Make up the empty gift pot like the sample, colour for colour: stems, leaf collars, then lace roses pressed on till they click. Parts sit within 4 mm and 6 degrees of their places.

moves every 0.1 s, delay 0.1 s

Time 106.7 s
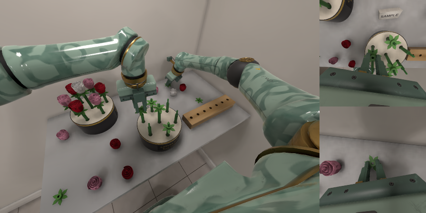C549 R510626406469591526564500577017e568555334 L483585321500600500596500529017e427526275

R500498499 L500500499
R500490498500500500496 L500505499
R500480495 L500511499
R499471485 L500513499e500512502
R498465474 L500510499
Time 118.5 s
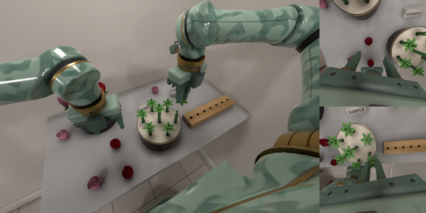C549 R518575320500600501576499565016e590521326 L455586300497599510596499529064e393526255

L447514501504500501500
L448513504504500502500
R500500499500499500500 L448513508504500502500
L449513511505500502500
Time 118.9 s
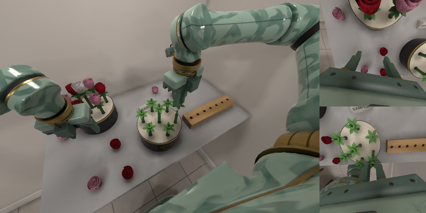C549 R516576319500600500576500565016e589522327 L432591301496599515596500529064e382529241

L449513514505500502500e486513477
L449513515504500502500
L450515516504500502500
L452518516504500501500
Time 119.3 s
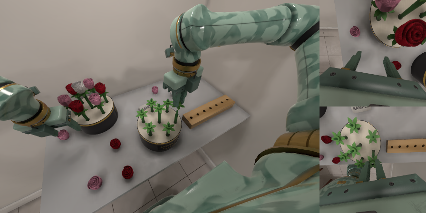C549 R516577319500600500575500566016e589522327 L410597307494597521596500529064e377534233

L458522514504500501500
L466526511504500501500
L481523506
L492517503
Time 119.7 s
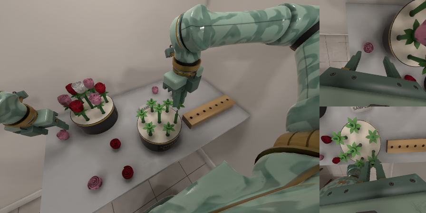C549 R516577319500600500575500566016e589522327 L394607312493596526596499528064e376540230

L499508501
L501503500
hold
hold
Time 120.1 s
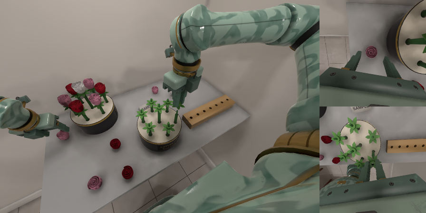C549 R516577319500600500575500566016e589522327 L393611312493596527596500529064e376541231

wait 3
L501499500
hold
hold
L500499500
hold
R500500500 L500500500
R501506500 L497503503
R502513500 L494507505500500501500
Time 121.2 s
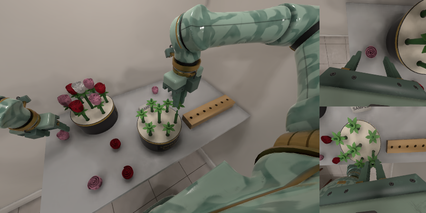C549 R516578319500600500575500566016e589522327 L393611313493596527596500529064e376541231

R502518500 L494515505
R501519500 L496522504
R500515499 L498524503
R500510499 L499522502
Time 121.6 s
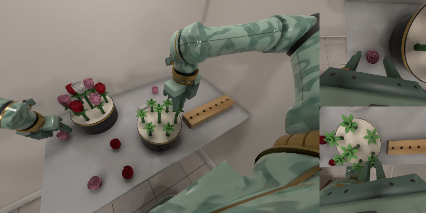C549 R517585319500600500575500566016e590526327 L391619315492596526596500529064e378546234

L500516501
R501501500 L500510500
L500504500
hold
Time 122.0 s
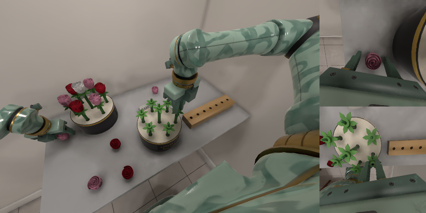C549 R517586319500600500575500566016e590527327 L391624316492596526596500529064e378548235

hold
hold
L500500499500500500474
hold
hold
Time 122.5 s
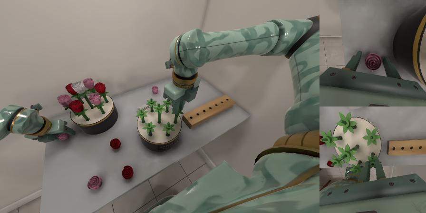C549 R517586319500600500575500566016e590527327 L390624316492596526596500529041e379549234

hold
R500503499 L502493499
R500509499 L504482498500500500496
R501512500 L512473494500502500500
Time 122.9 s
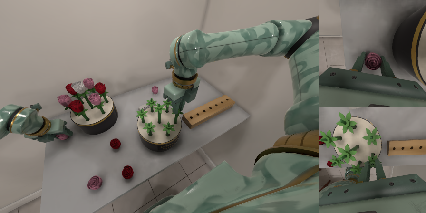C549 R517588319500600500575500566016e590528328 L391621315492596527596500528041e378547234

R501512500 L526468487500504500500
R501508500 L539469480500507500500
L546474477500509500500
R500501499501500500518 L549479475499510499500
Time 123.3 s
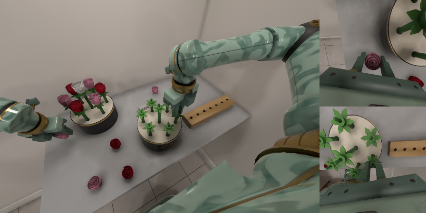C549 R517591319500600500575500566016e590530328 L405609309494596528598501520041e376540231

L550481475499510499500
R500495500 L550482475499510500500
R500484499 L551481474500510500500
R501475503500501500500 L552480477500510499500
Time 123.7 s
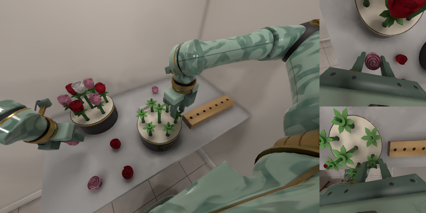C549 R517589319500600501575500566034e589528328 L426602298497596528600501506041e377535233

R503472509 L552480482499510499500
R506480522499502500530 L553480490499510500500
R510495536499503500500 L553478501500510500500
R513509546500503500500 L552478513500510500500
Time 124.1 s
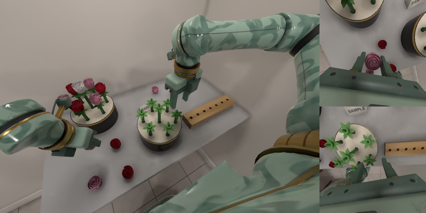C549 R519581328500600500577500564064e592526326 L448593294501596528600501492041e384530245

R514516549501504500500 L547479525500510500500
R514519550501504500500 L543479533500510499500
R515520551501504500500 L539480538500510499500e534494531
R515520551501504499500 L537481541500510499500e537494529
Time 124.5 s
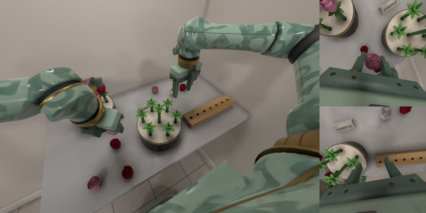C549 R524588348499600499581501559064e594531326 L466584306506596527597500478041e399525260

R514520551501505499500 L536481542501510500500e538494526
R514519550501505500500 L536481542501509500500
R514520551502504500500 L536483542501509500500
R514520550502504500500 L534488541501509500500
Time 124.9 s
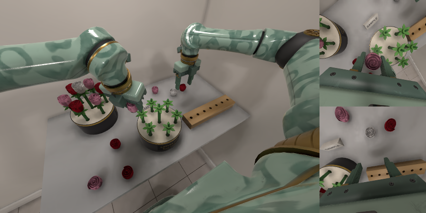C549 R529597369500600499584501554064e589535328 L481577324509596525594500465041e416522270

R514520551502504500500 L531498538501507500500e542498515
R513520548502504500500 L522507528501504499500e534495510
R511522543501504499500 L511512516502502499500e518498505
R508522532 L503510506
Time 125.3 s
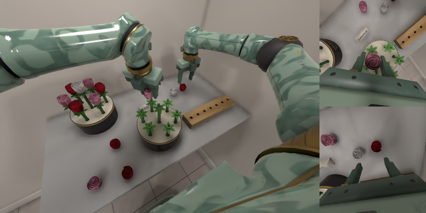C549 R534605389499600499587501549064e579540332 L491578335511596525591500458041e430520275

R504519518502501499500 L499506501
R502513508 L499501500500500500500
R501506503
hold
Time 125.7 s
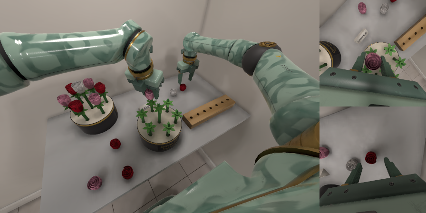C549 R535611394500600500588500548064e574544334 L491580336512596525591500458041e430521275

hold
hold
hold
R497507498 L500502501
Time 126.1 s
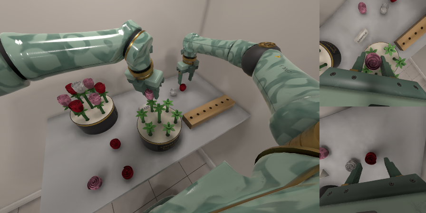C549 R535611395500600500588500548064e574544334 L491580336512596525591500458041e430521275

R494515498 L501506503e504500501
R495524498 L501510503
R498529499e491511501 L501511501
R500525499 L500511499
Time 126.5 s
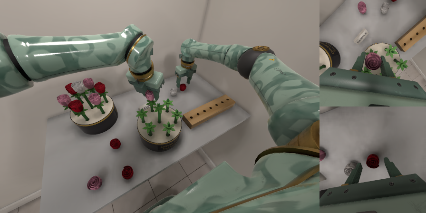C549 R533620394500600500588500548064e572548334 L492584337512596525591500458041e432522275

R500515500 L500509499
R501507500 L500508499
L500506499
L500504499
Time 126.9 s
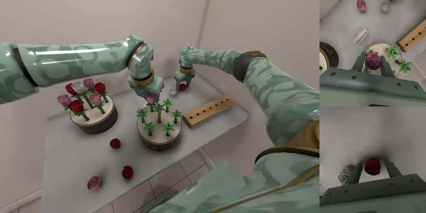C549 R533625394500600500588500548064e570550334 L492587337512596525591500458041e431524276

hold
hold
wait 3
R500499501
hold
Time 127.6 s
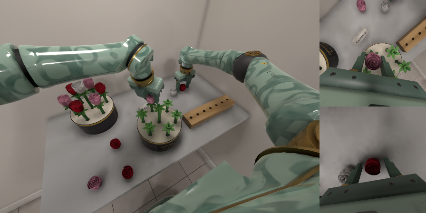C549 R533625394500600500588500548064e570550334 L492587337512596526591500458041e431525276

hold
hold
L499502500
R500500500500500500474 L499500500499500501513
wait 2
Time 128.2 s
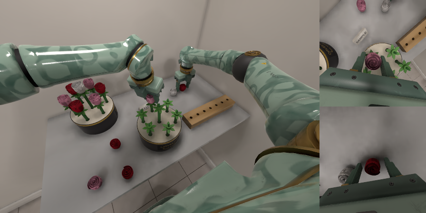C549 R533625394500600500588500548050e570550334 L491587337512596525591500458054e432524276

R500499499
hold
R500499499500500500496 Le501495499
Le502490498
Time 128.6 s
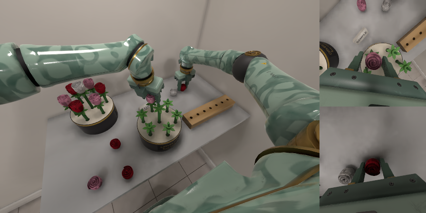C549 R533625394500600500588500548042e570550334 L491587337511596525591500458054e432524276

R500497499 L501497499e504487498
R500488499 L500488499e503485497
R500477499 L500478499
R500463498499501500500 L498467499501500499500
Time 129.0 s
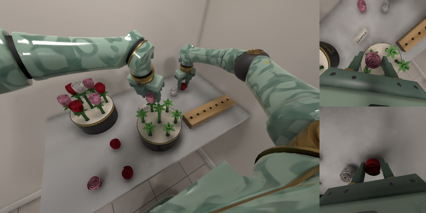C549 R533619394500600500588500548042e572547334 L492581337511596525591500457054e433518275

R498453495 L496466495
R495448490500502501500 L488477485500501500500e490470487
R492449482500502501500 L480494475499501501510
R488455472499502500500 L473509468500502500500
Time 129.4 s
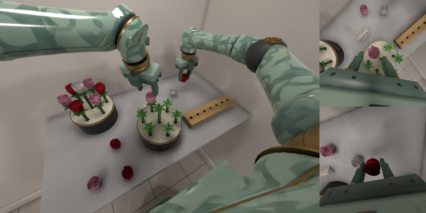C549 R532600390499600501589500546042e578538333 L487573332511596525590501457054e428507270

R483462464499502500500 L469520463
R480471458499502500500e514481494 L470525460499502500500
R479478453499502501500e514483493 L474525458499503500500
R479482450498502501500 L479526456499503500500
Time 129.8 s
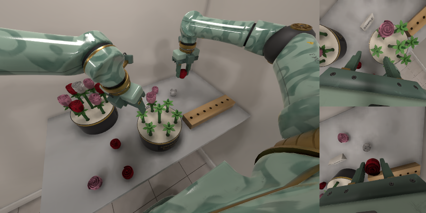C549 R525587374500600501590500543042e585530330 L475583316513596525589500454064e412508263

R478485449498502500500 L483527454499502500500
R477485449498502500500 L489527453499502500500
R477485449499502500500 L494527452499502500500
R478486449499502500500 L498525452500503500500
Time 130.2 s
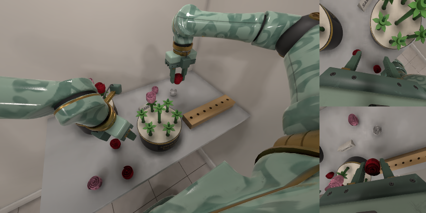C549 R517581353500600501591500540042e586525329 L470594297514596524587500451064e403510258

R478488451 L500525452
R481493457499501501500 L501527455499502500500
R485500466499501501500 L501527463499502500500
R491506479 L501523477
